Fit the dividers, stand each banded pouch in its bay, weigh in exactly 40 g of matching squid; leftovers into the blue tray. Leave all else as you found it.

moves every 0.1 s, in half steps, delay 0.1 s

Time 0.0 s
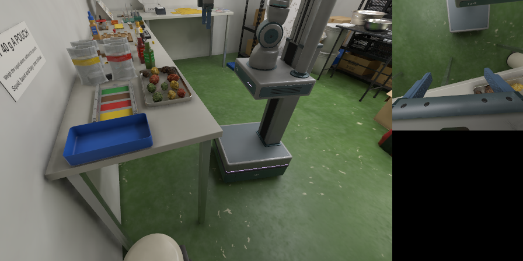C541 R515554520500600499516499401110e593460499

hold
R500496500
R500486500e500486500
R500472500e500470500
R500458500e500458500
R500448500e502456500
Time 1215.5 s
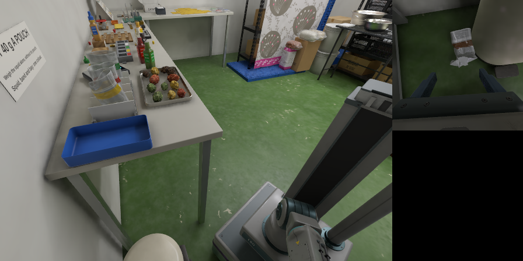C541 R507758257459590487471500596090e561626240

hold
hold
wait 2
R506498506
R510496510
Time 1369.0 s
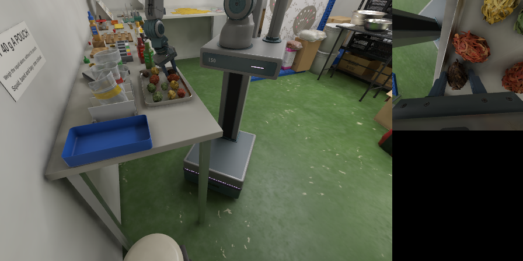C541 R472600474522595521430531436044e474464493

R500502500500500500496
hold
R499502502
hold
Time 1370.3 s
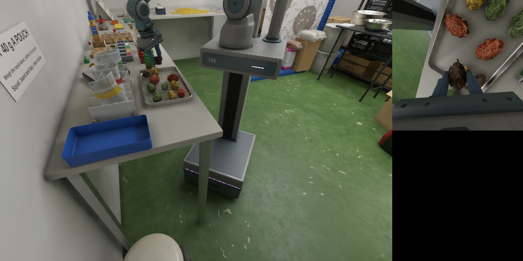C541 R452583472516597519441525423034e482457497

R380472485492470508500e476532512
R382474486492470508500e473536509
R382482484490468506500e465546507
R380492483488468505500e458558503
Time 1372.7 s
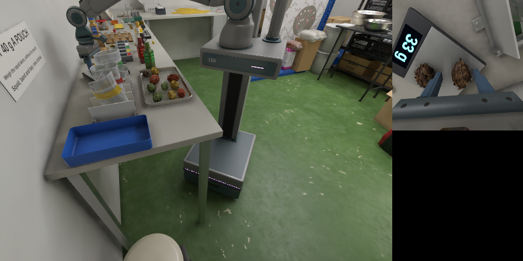C541 R380593461500600500500500400070e456502492

R500498500500492500500
R500498500500456500500
R500500500500416500500e502514515
R499500502500394500500
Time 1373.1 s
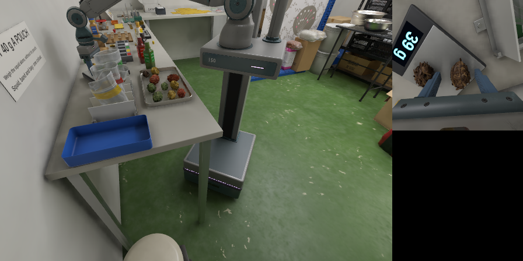C541 R380593461500600500511500401070e456503493

R499500502501388498500
R502500501501388498500e501516511
R502500499500388500500
R502500501500388500500
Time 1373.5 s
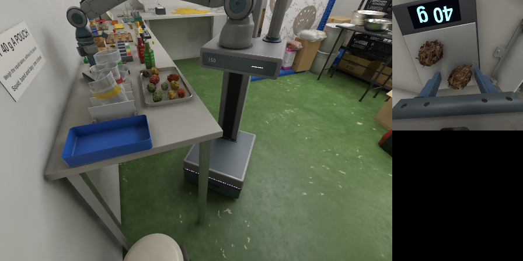C541 R380593461500600500577500436070e456506495

R500500500500396500500e500516508
R500502500500432500500
hold
hold
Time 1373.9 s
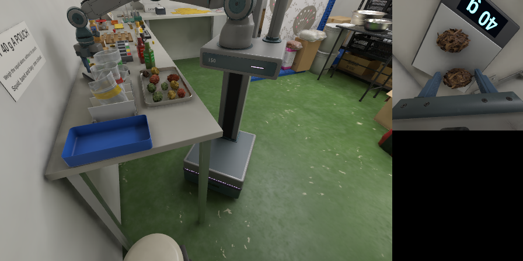C541 R380593461500600499600500498070e456509497

hold
R500500500500500500500e496490491
R501498498e495472478
Re497460470
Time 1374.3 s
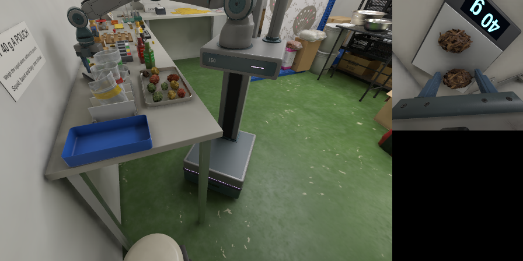C541 R380593461500600499600500500070e456508497

Re497458464
R498500499e498464462
R499498498e498466460
Re499470458
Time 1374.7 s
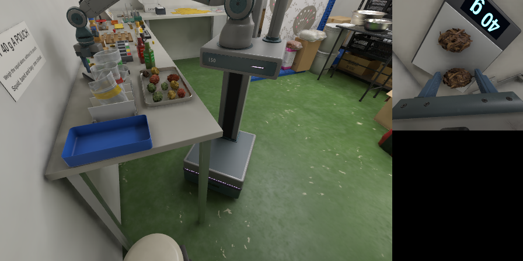C541 R380593461500600499600500500070e456500490

R501498498500498500500e499472456
Re499476456
Re499478456
Re500484461
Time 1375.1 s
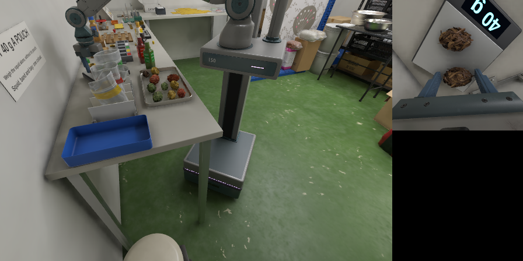C541 R380593461500600499600500500070e456495481

hold
hold
hold
E498500
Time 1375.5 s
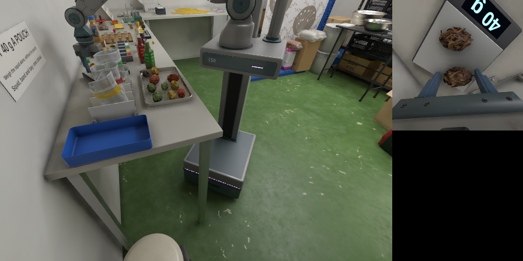C541 R380593461500600499600500500070e456492477

E484499
E455499
E421498
E392498
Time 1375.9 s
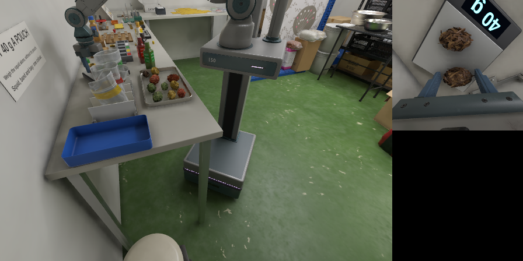C541 R380593461500600500600500500070e456492477

E379498
E384498
E409499
E444499
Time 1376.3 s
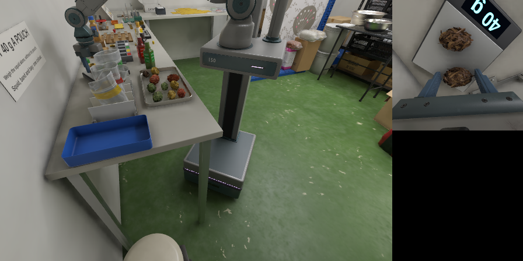C541 R380593461500600500600500500070e456493477

hold
hold
hold
hold
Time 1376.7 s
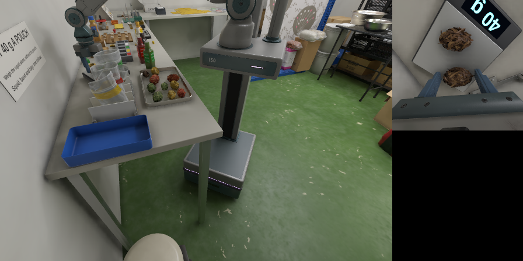C541 R380593461500600500600500500070e456493477

hold
hold
R498504496500498500500
R497510493500496500484
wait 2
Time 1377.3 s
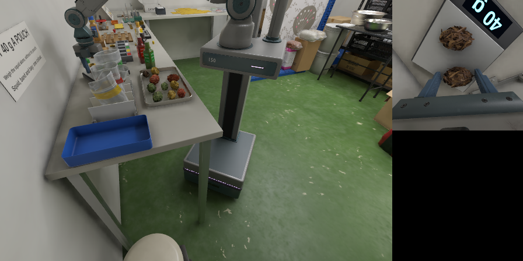C541 R380594460500600499600500501065e455494476

R500500500500500500496
hold
hold
R500500500501500502496
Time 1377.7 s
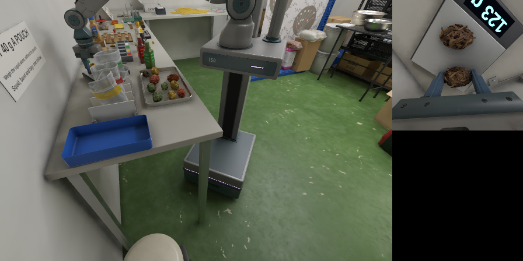C541 R379594460500600500600500502055e455494476

R500500500501500502509
R500500500500500500490
hold
R500500500500500500509
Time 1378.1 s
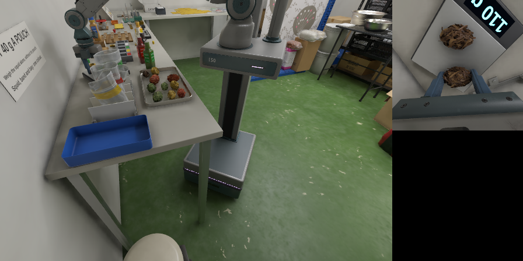C541 R379594460500600500600500502055e455494476

hold
hold
hold
hold
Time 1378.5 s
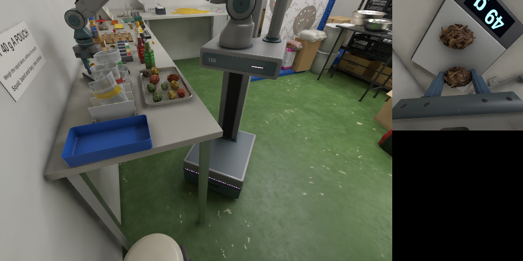C541 R379594460500600500600500502054e455494476

hold
hold
R500466500
R502432499500498500500
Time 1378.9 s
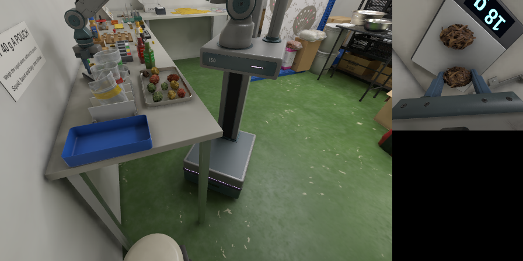C541 R379594460500600500600500502055e455494476

R506400495500490500500
R517392490500482500500
R526388481500472500500
R538396473500464500500
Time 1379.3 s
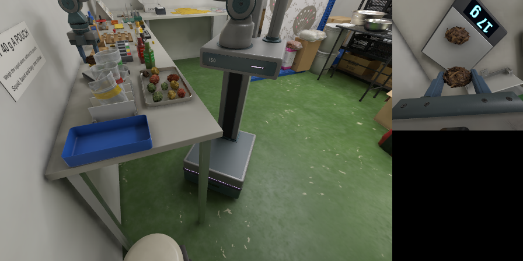C541 R380580460500600500600500506055e459482476

R553412457500462500500
R565430445502466499500
R576446432501468497500
R583460427499470498500
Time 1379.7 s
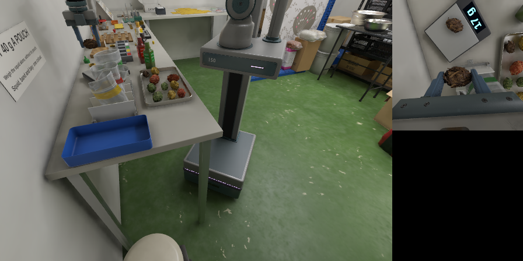C541 R391559451499600500595501533055e469466476

R582474430499474498500
R577484434500478500500e539458488
R574494436500480500500
R574502436500480500500
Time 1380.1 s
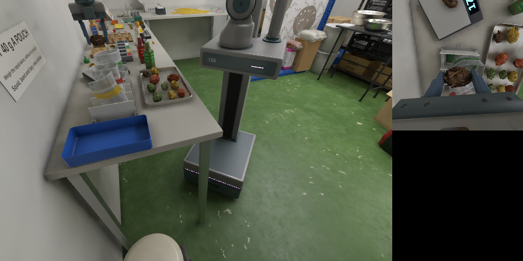C541 R407553437500600500587500550055e478455472

R574504436499482498500
R573506439499482498500
R565506445500484500500
R555506454500486500500
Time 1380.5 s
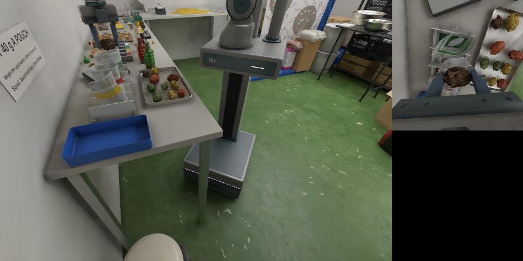C541 R422553425500600500579500561055e484449468

R535502472
R514500491499496498500
hold
hold
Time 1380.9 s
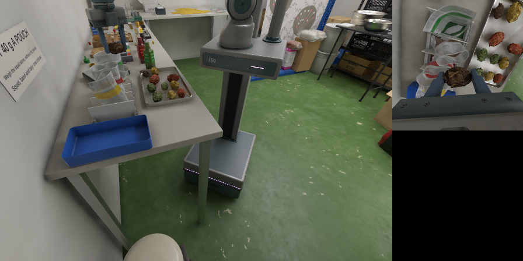C541 R430554419500600500575500566055e486447466

hold
hold
R499500498
hold
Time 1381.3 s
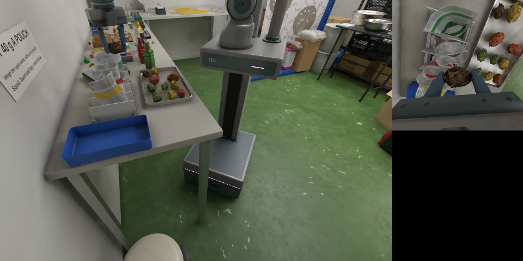C541 R430554419500600500575500566055e486447466

hold
hold
R498510501499504516500
R498518501499506529500
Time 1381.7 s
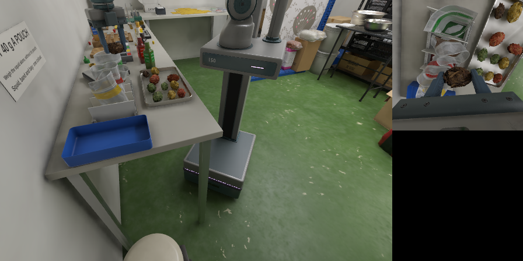C541 R430554418500600500575501566055e486447466

R500522500498506538500
R500522500497504539500
R498522501497504539500
R498520501498506537500
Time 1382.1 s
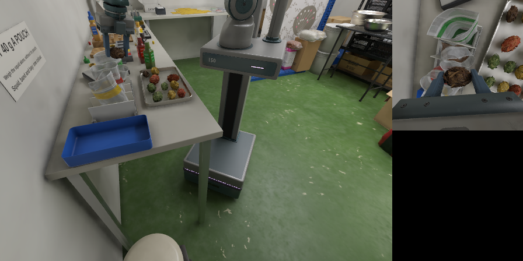C541 R429559419474596498575522563055e493442460

R495522498498504528500
R490526498498502519500
R486530502498502510500
R486530502
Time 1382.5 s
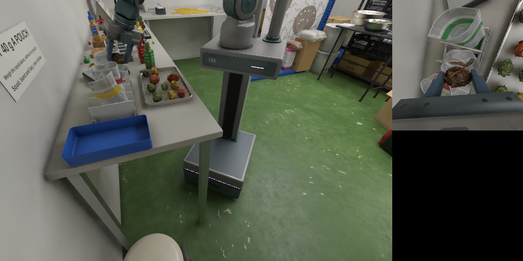C541 R428564419457590497571536560055e499441448

R486526502
R487524502
R489522501
R489522501501500502500
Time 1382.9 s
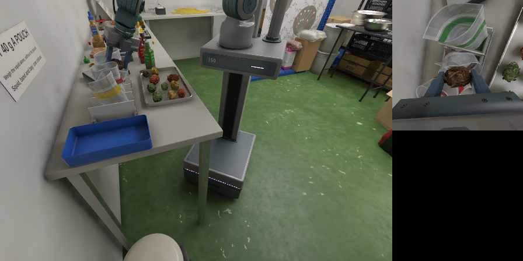C541 R426570419457590497571536560055e497444442

R487522502
R487522502
R487520502
R490520503
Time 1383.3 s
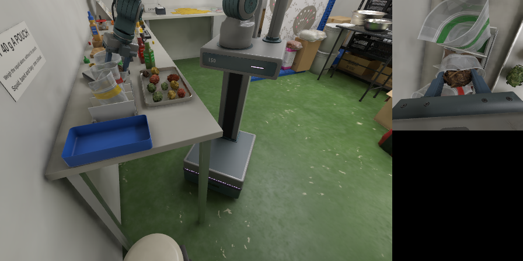C541 R423574419456590498571537560055e494447437

R493512499
R497504499
hold
hold
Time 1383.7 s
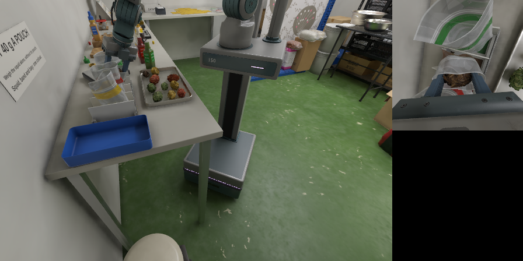C541 R422576420456590498571537560055e493450434

hold
hold
hold
hold
hold
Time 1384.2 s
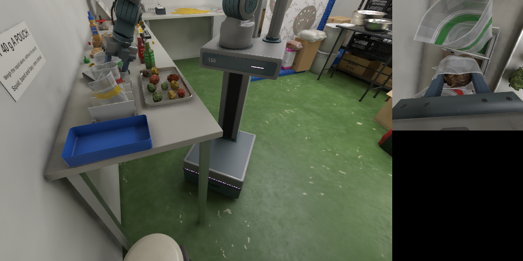C541 R422576420456590498571537560055e493449434

hold
hold
hold
hold
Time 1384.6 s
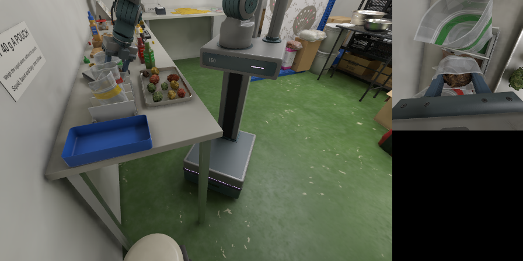C541 R422576420456590498571537560055e493449434

hold
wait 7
R500502500502500499500
R496508502502500495500
R491510500504500489500e447508579
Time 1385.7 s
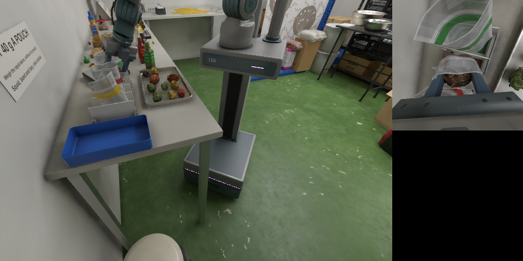C541 R422576420456590498571536560055e493450434

R486510502503500488500e441514586
R486510502502500486500e452520567
R490512498504500485500e462524545
R492510497505500487505e468524535
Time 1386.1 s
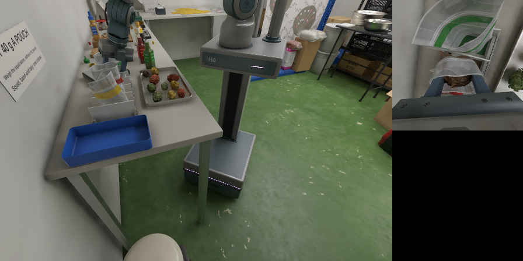C541 R420578420463593500574529561055e483452448

Re480514523
R498504501500500496500
hold
hold
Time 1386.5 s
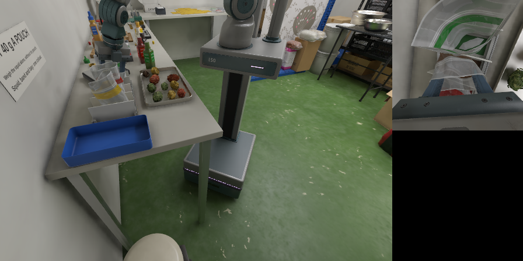C541 R418580419469595502575523561060e478455454

hold
hold
hold
hold
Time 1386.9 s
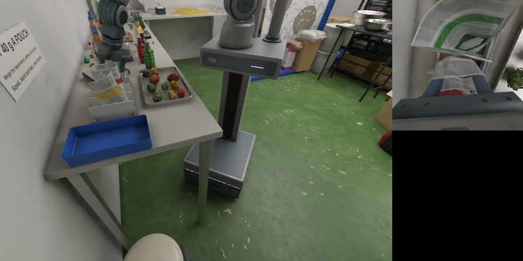C541 R418580419470595502576523561060e478456454

hold
hold
hold
hold
hold
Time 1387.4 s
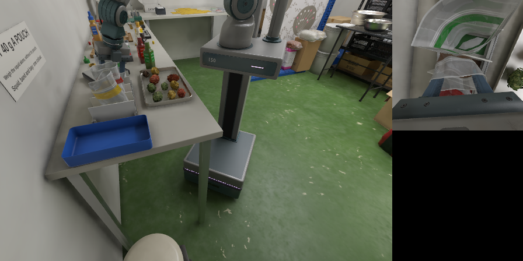C541 R418580419470595502576523561060e478456454

hold
hold
hold
hold
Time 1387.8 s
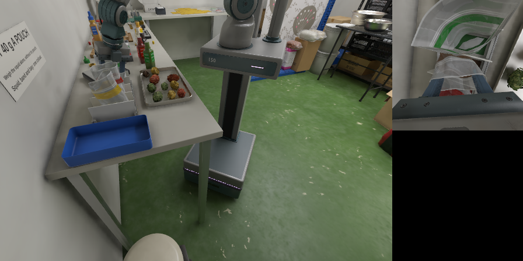C541 R418580419470595502576523561060e478456454

hold
hold
hold
hold
hold
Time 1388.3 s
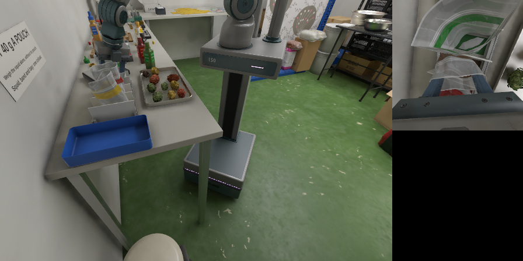C541 R418580419470595502576523561060e478456454

hold
hold
hold
hold
hold
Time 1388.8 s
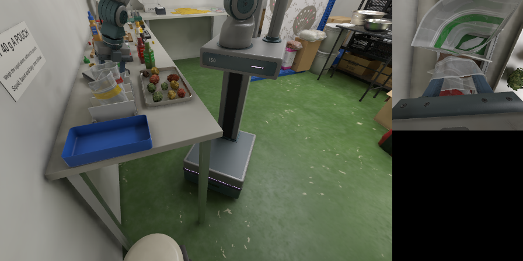C541 R418580419470595502576523561060e478456454

hold
hold
hold
hold
hold
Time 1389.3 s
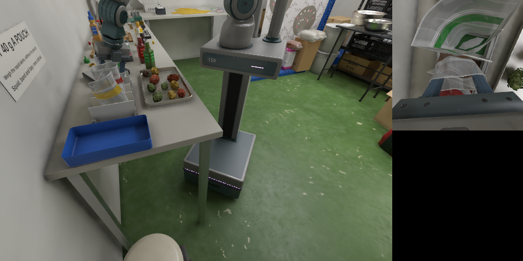C541 R418580419470595502576523561060e478456454

hold
hold
hold
hold
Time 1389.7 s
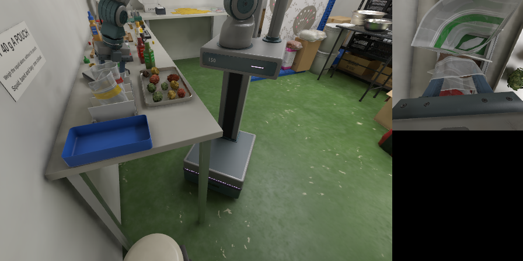C541 R418580419470595502576523561060e478456454

hold
hold
hold
hold
hold
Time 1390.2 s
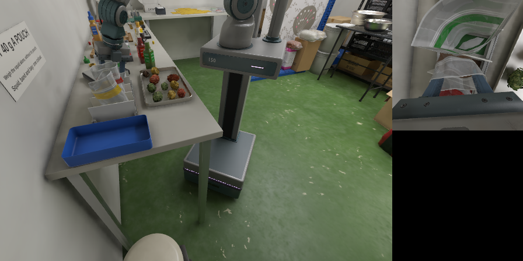C541 R418580419470595502576523561060e478456454

hold
hold
hold
hold
hold
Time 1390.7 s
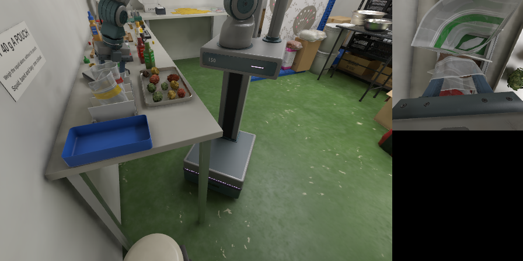C541 R418580419470595502576523561060e478456454

hold
hold
hold
hold
hold
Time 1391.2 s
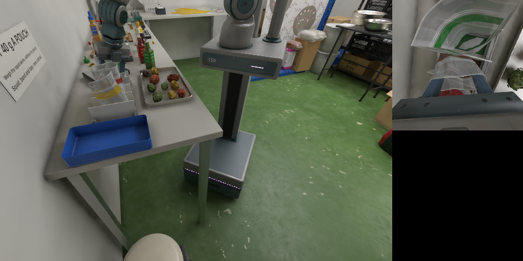C541 R418580419470595502576523561060e478456454

hold
hold
hold
hold
R500500500500500500490
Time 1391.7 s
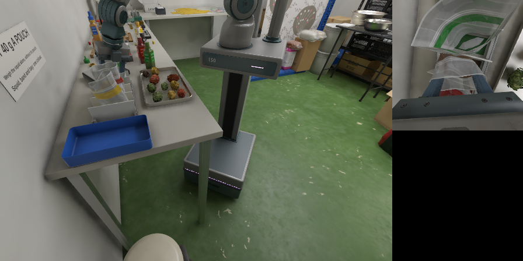C541 R418580419470595502576523561060e478456454

R500500500500500500490
R500500500500500500490
R500500500500500500487
hold
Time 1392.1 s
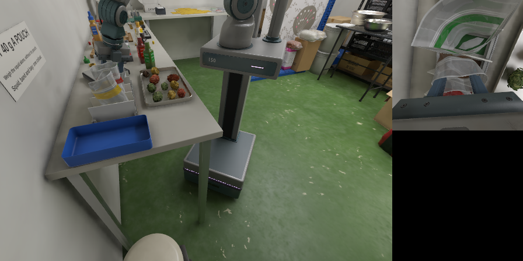C541 R418580419470595502576523561037e478456454

hold
R504490500
R509474500
R513460498
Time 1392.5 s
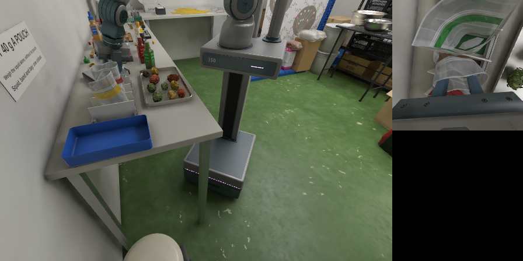C541 R419579419470595502576523561036e478455454

R513456496
R514454493500498496500
R517450490500498487500
R520444486498496477500
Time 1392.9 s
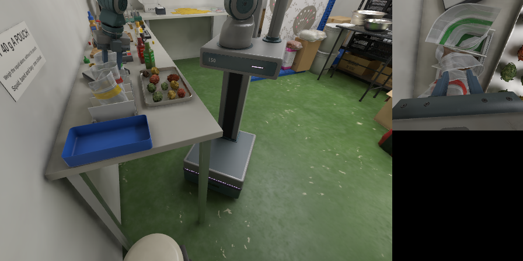C541 R422570418471596502575521562036e483450457

R522442481499494470500
R521444479500494467500
R520448477500494467500
R516460483499496474500
